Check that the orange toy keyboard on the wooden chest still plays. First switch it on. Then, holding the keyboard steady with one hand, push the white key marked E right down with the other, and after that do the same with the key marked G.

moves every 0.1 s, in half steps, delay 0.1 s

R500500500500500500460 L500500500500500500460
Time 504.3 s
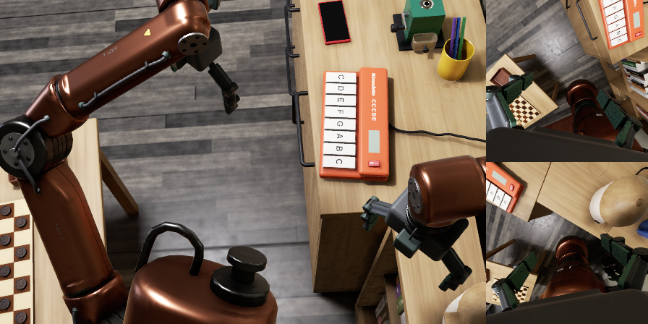C564 R549737320500600500573500432138e571712246 L462738405500600500573500432138e394712364

R494504511501500497460e491492504 L513504506501500497460
R483510533501500493460e476482514 L535512516501500493460e518512517
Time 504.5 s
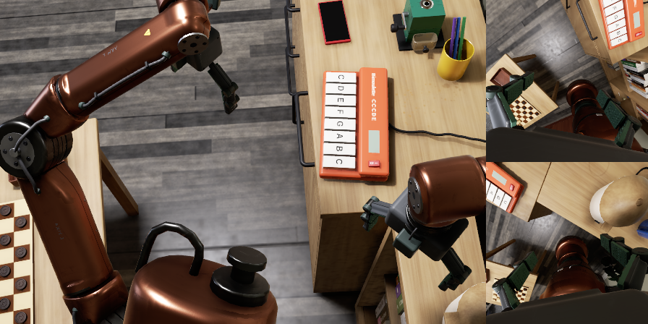C564 R548737320500600500573500432135e571712246 L462738405500600500573500432134e394712364

R472522563504500488460e461480537 L564526530502500488460e532512521
R464534592506500483460e450486563 L591540543502500484460
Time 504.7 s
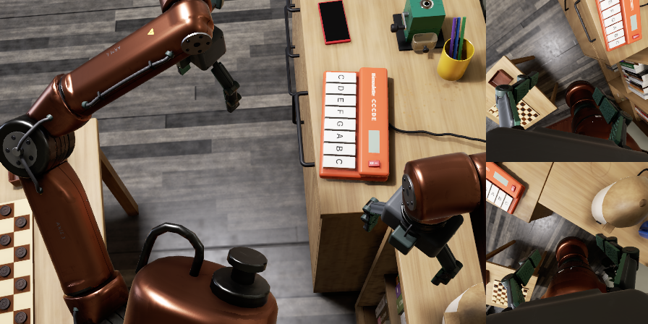C564 R547738323502600501573499432119e569711247 L465738406502600500573499432118e395713365

R463544612507500480460e446496580 L608548553503500480460
R469550620508500477460e441504589 L617552554504500477460
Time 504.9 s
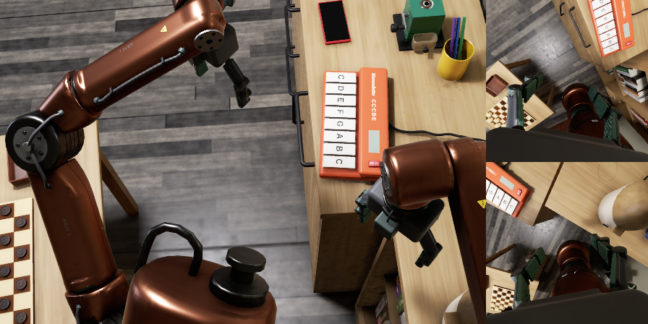C564 R545740328505600502573497432106e565709251 L470741409505600501573497432105e398714367

R476554622508500477460e439510589 L617554554505500476460
R484558621510500477460 L616560552505500476460
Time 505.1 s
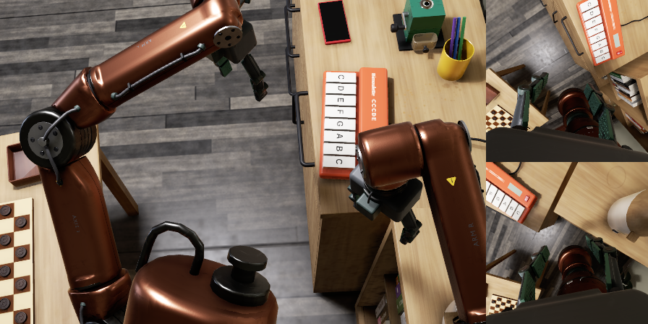C564 R542744338511599503573494431088e560709259 L480745414511599501573493432086e403714369

R495564621510500477460 L615564555505500476460
R505568619510500477460 L614568553505500476460
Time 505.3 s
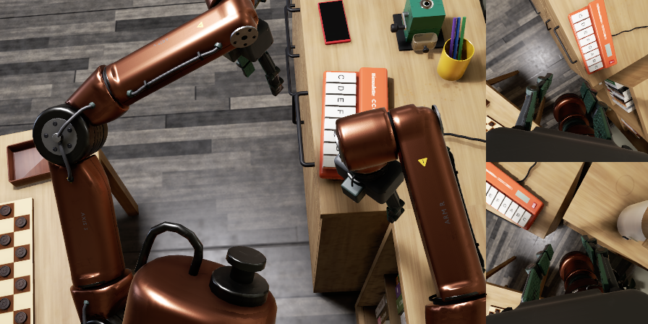C564 R540750351520598506572490431065e555710266 L492752420518598503572488431064e408716371

R512572616510500477460 L612572552505500476460e547526520
R520576613510498477460 L606576550505500476460
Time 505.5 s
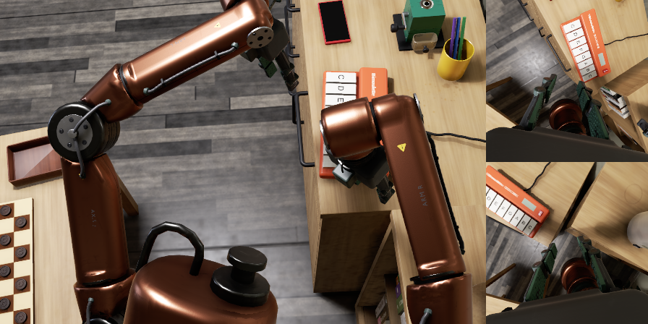C564 R540755358524597507571487431051e550713274 L499756423523597503571486431050e413718373

R528582605510498477460 L604582549505500476460
R534586600510498477467 L599588546505500476500
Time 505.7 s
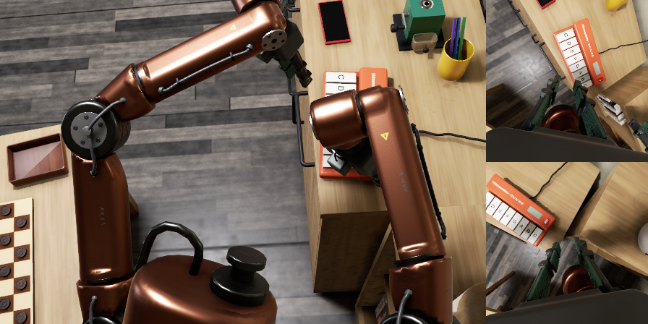C564 R541762370532594510570484431029e545717280 L510764429530595505570481431028e418720375

R540592594510500477500 L593596544505500476500
R543596586510500477500 L588600542505500474500e528546525
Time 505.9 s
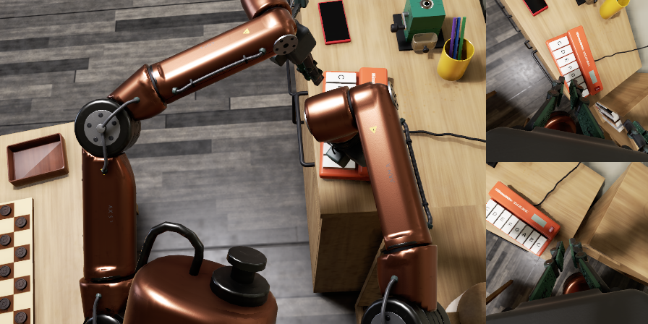C564 R544770379538592512569481431011e542721286 L518772433536593506569478431010e422724377

R543596575508500477500 L577600536505500476500
R542592561509500479500 L566596529504498479500
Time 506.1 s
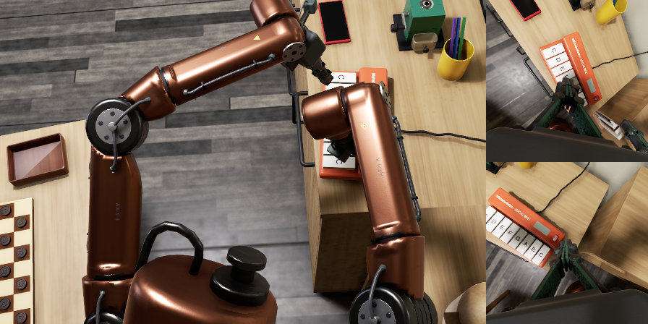C564 R547778386544589514568478430000e539727291 L526780437542590507567474430000e425728379

R536580546508500484500 L549582521503498481500
R528562532507500486500 L535566516503500486500
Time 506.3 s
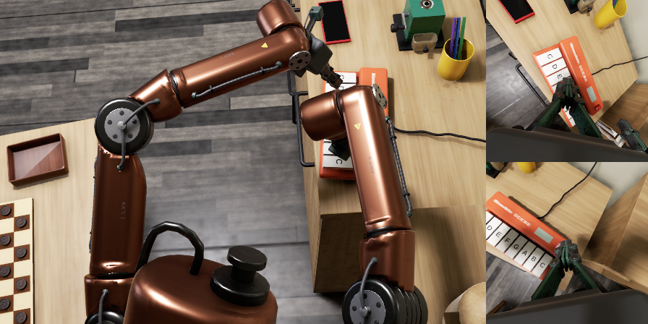C564 R551786391549586516566475429000e536732295 L531789439547588508566471430000e427731381

R518540518 L521542509503500490500
hold
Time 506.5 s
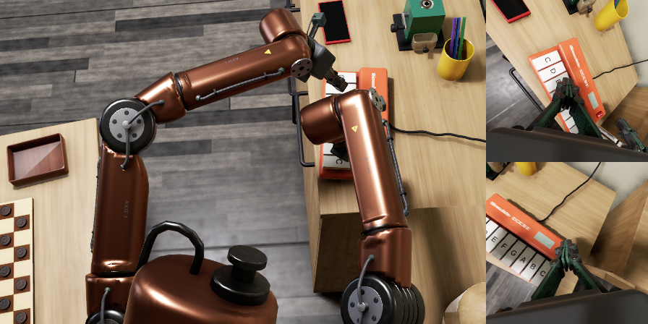C564 R553790394551584517566474429000e536735297 L534793440550586508565469430000e427735383

R503508501 L503506501
L500500500501500497500
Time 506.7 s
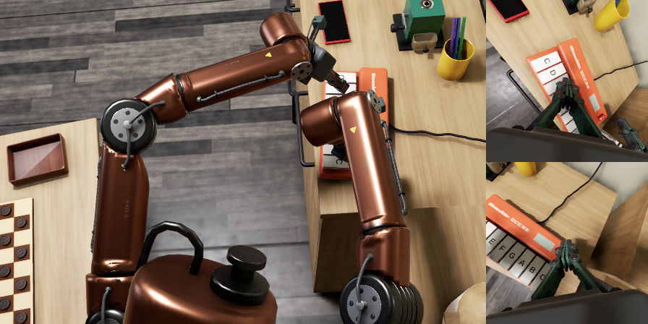C564 R554792395553583518565474429000e536737298 L535796441551585509564468430000e427736384

R499500498
hold
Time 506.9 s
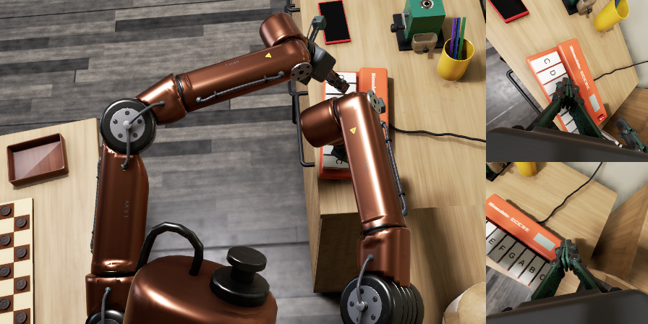C564 R554793395553583518565474429000e536737298 L535796441552585509564468430000e427736384

R500502500
R500520500500498500500
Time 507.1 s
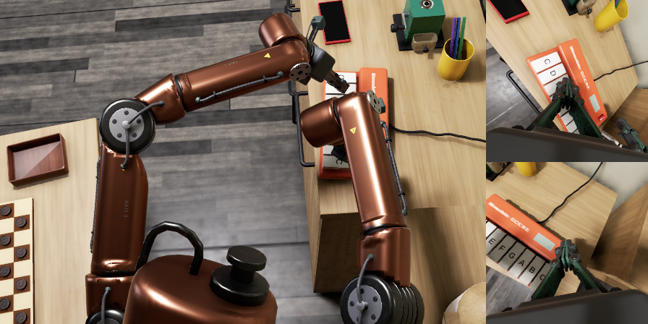C564 R554793395553583518565474429000e536737298 L535796441552585509564468430000e427736384

R502540499
R502550499
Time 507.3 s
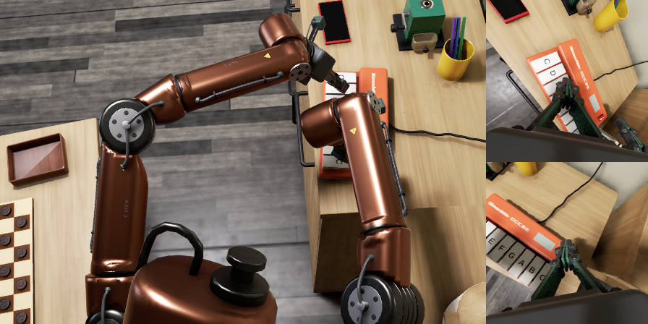C564 R554794395553583518566474429000e536737298 L535796441552585509564468430000e427736384

R502546499
R500536500
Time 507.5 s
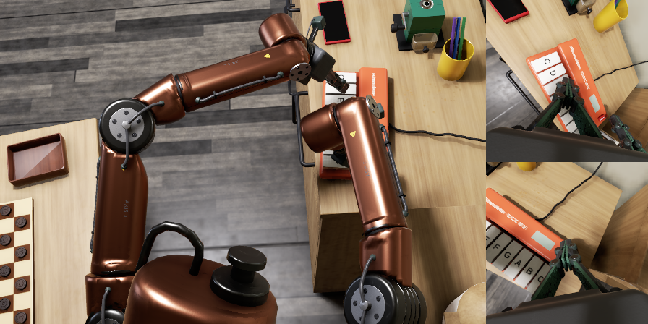C564 R554799395553583518566474429000e538738298 L535796441552585509564468430000e427736384

R499528498 L497496497497498497500
R499518498 L493496499494498496500
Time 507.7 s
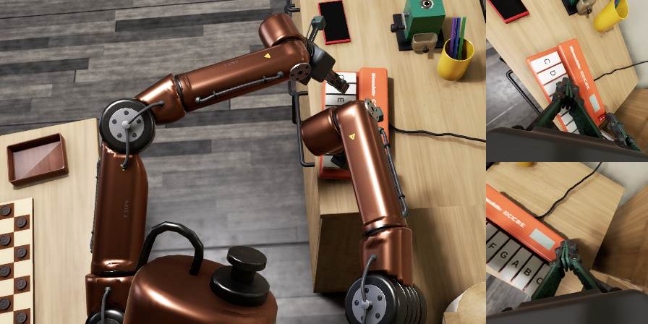C564 R554802395553583518566474429000e538740298 L535796441552585509564468430000e427736384

R499506498 L491498499491498495500
R497486499 L492498501491498493500
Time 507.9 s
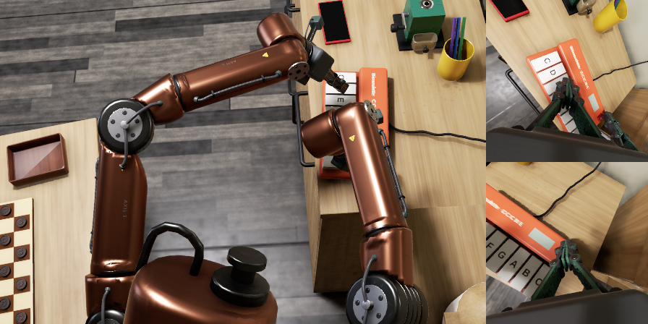C564 R554803395553583518566474429000e539740298 L534796441553584508564466431000e426737384

R498468501502500499500 L494498500491498493500
R496454506511498500500 L492496501493498492500e487500501
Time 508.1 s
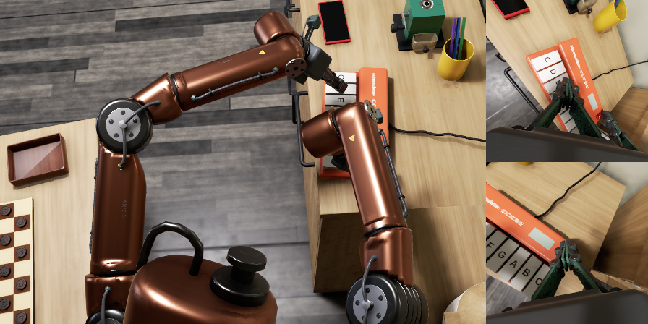C564 R554803395553583518566474429000e539740298 L534796441555584506564464432000e425737384

R493450514522494500500 L491494499493498492500
R484458530534492499500 L491494499493496492500
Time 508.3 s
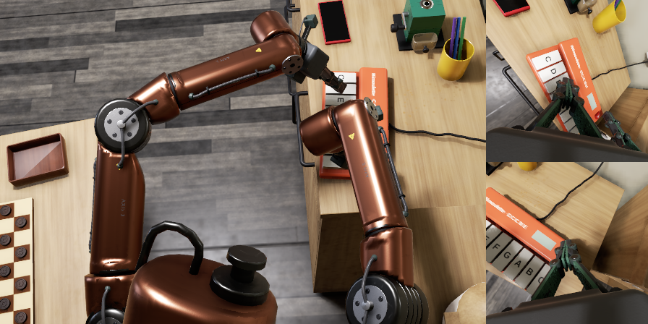C564 R554799396553582521566476429000e538739298 L533796441557582504563460434000e424738385

R477472544540490499500 L491498499491496493500
R471490551540490499500 L492502501491498495500
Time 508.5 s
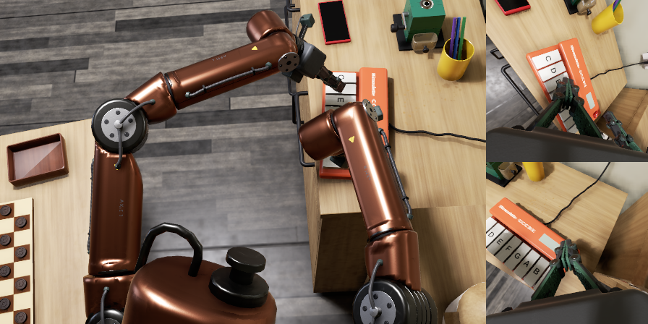C564 R553795398552579531568483428000e541735295 L532795441559581503563457435000e423738384

R473506545536492498500 L492502501493498494500
R480516532530494499500 L496500500496500495500
